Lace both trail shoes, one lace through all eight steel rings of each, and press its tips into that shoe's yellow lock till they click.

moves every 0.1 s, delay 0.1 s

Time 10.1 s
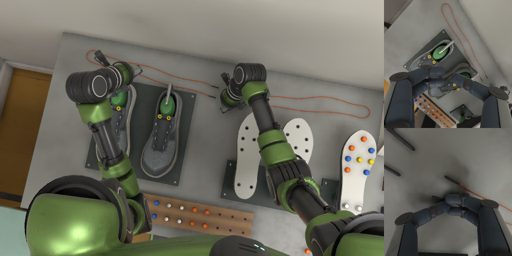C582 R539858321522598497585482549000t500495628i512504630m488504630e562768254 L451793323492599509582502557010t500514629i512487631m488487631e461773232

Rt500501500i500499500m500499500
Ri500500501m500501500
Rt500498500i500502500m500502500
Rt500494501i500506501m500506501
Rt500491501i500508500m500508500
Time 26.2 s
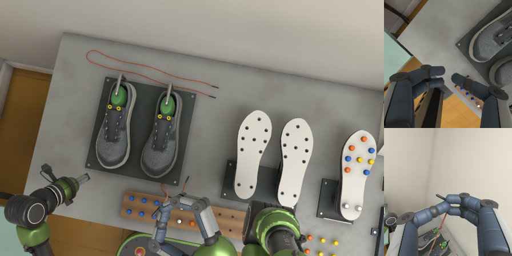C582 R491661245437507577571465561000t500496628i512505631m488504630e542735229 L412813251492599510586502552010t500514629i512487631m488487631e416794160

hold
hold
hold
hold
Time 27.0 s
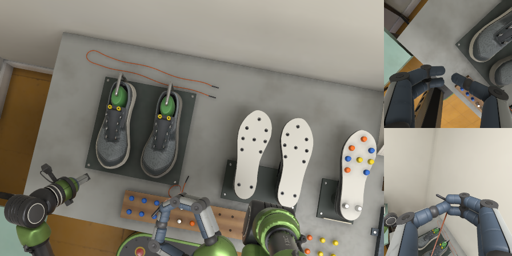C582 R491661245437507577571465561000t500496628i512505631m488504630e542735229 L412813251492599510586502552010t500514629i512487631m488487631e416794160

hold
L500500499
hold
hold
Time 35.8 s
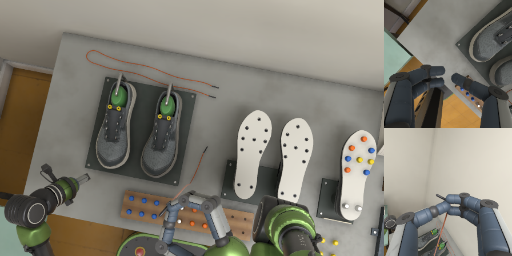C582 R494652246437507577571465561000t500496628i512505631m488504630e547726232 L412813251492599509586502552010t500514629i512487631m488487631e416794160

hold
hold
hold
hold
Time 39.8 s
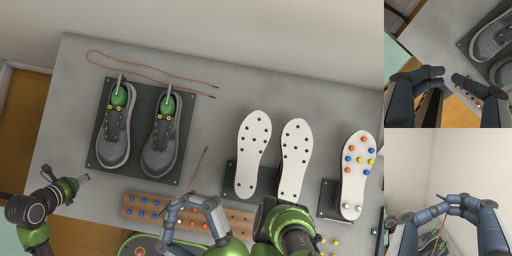C582 R494652246437507577571465561000t500496628i512505631m488504630e547726232 L412813251492599509586502552010t500514629i512487631m488487631e416794160

hold
hold
hold
hold
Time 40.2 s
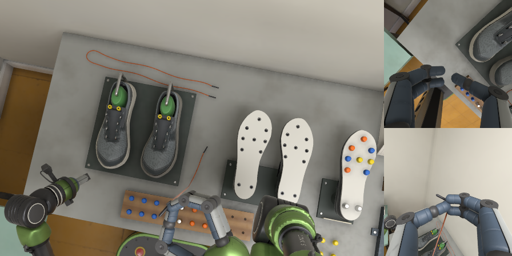C582 R494652246437507577571465561000t500496628i512505631m488504630e547726232 L412813251492599509586502552010t500514629i512487631m488487631e416794160

hold
hold
hold
hold
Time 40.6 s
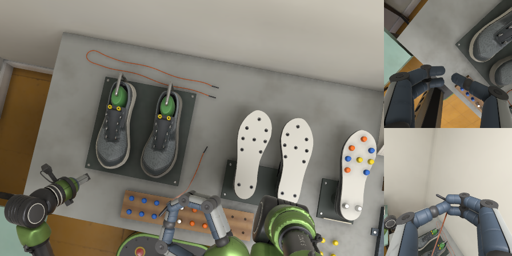C582 R494652246437507577571465561000t500496628i512505631m488504630e547726232 L412813251492599509586502552010t500514629i512487631m488487631e416794160

hold
hold
hold
hold
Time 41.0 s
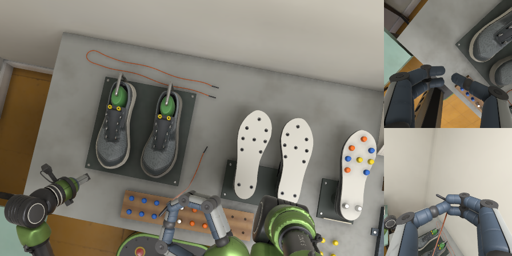C582 R494652246437507577571465561000t500496628i512505631m488504630e547726232 L412813251492599509586502552010t500514629i512487631m488487631e416794160

hold
hold
hold
hold
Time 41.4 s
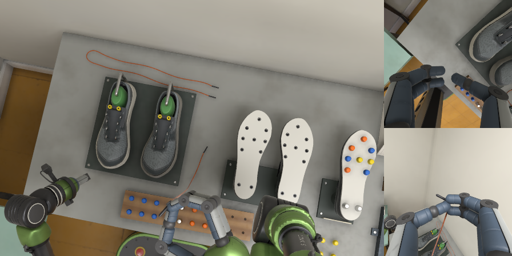C582 R494652246437507577571465561000t500496628i512505631m488504630e547726232 L412813251492599509586502552010t500514629i512487631m488487631e416794160

hold
hold
hold
hold
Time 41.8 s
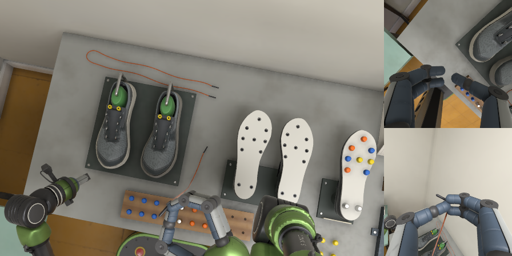C582 R494652246437507577571465561000t500496628i512505631m488504630e547726232 L412813251492599509586502552010t500514629i512487631m488487631e416794160

hold
R494506502498499501500 L502499501505508504500t500496500i500504500m500504500
R488513507495497502500 L503499503510516508500t500496498i500503499m500503499
R480523512491496503500 L505499505513523511500t500497500i500503500m500503500
R474530514488495504500 L505499505514525512500t500496498i500504498m500503498
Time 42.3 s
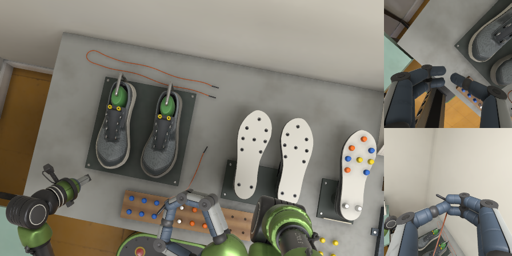C582 R492655248435509576570468564000t500496628i512505631m488504630e543730231 L412813252488598517591504542005t500511628i512489630m488489630e416793157

R465539515485493504500 L505500506514525512500t500492495i500507496m500507496
R457545514484492504500 L505500506514525512500t500499500i500501500m500502500
R451550513483492503500 L505500506514525512500t500502503i500498502m500499502
R449553510483492502500 L505499505513525512500t500505504
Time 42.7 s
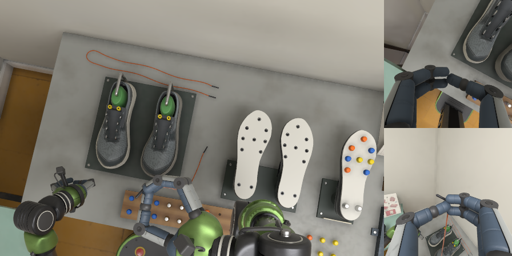C582 R480669253429518568566483574000t500496628i512505631m488504630e529743228 L414813255482591537598513515000t500507626i512493629m488493629e416793152

R452557508483493501500 L505499506513524512500t500503502
R459561505483495501500 L505499506514524512500
R474567501484500500500 L505500507514525512500
R489571497484504498500 L505500506514525512500
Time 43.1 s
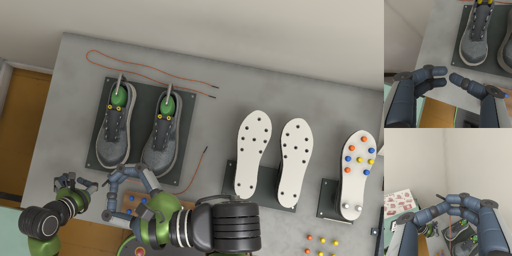C582 R463689256424530557560500580000t500496628i512505631m488504630e517758218 L415813258483581556596528490003t500511630i512490631m488491631e417792147

R507572493486508497500 L506500507514525512500
R519571490487511495500 L506499507514525512500
R526571489488513495500 L506499507514524513500
R526571489488513494500 L505499507514524513500
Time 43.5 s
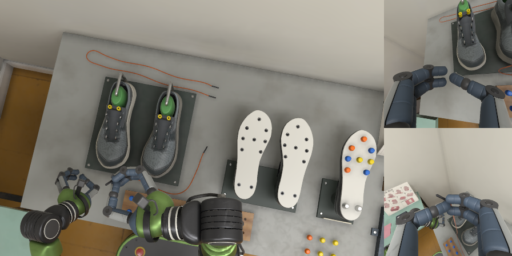C582 R465714254431543558568510573000t500496628i512505631m488504630e519774201 L417813261491569572584544468003t500511630i512490631m488491631e417791144

R520572491487511493500 L505500508514524513500
R512573494485510493500 L504500508513525513500
R501574498484507492500 L504500508513524513500
R492574502483506492500 L504499509514524514500
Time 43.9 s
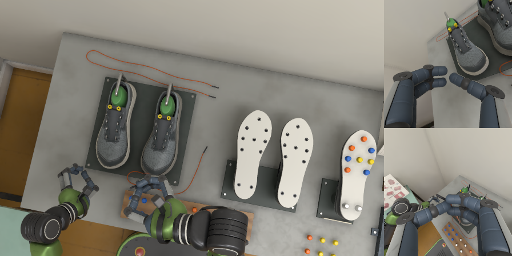C582 R472740252443557559578515561000t500496628i512505631m488504630e520785183 L419812264504556583564562455003t500511630i512490631m488491631e418791143

R484573505482504491500 L504500509514524514500
R480572508482504491500 L505500509514524514500
R479572512484506489500 L504499509513524514500
R479571516487509487500 L504499509513524514500
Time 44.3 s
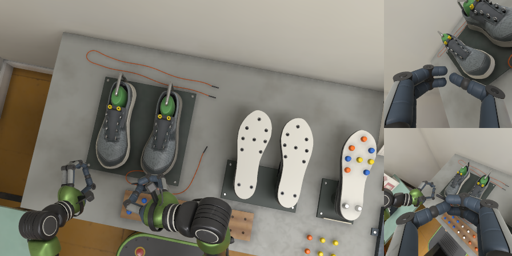C582 R467766254452574548582519553000t500496628i512505631m488504630e518788175 L421812268520544588538579452003t500511630i512490631m488491631e419791145

R480568520491513483500 L504499509513524514500
R481565524494516481500 L504499508513524514500
R482561527497519479500 L504499508513524514500
R484558529500520478500 L504499508513524514500
